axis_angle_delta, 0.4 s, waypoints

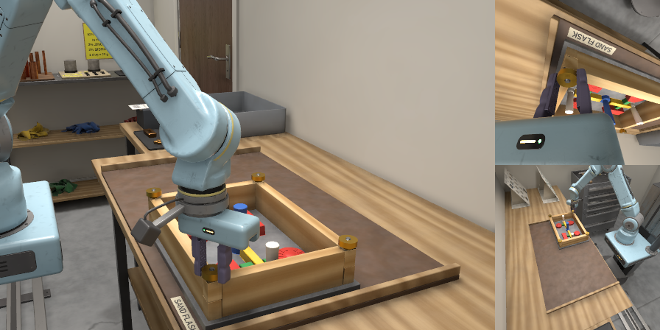R 354 -415 97, 0 0 -100, -57 82 0, 27. Base. Camera 161 -979 445, 39 86 -32, 91 -41 1

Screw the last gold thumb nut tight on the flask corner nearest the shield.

position: 0.2 -0.1 0.0; rotation: 0.00 0.00 -1.00 10.6; gripper: 0.0
base: 0.0 0.0 0.0
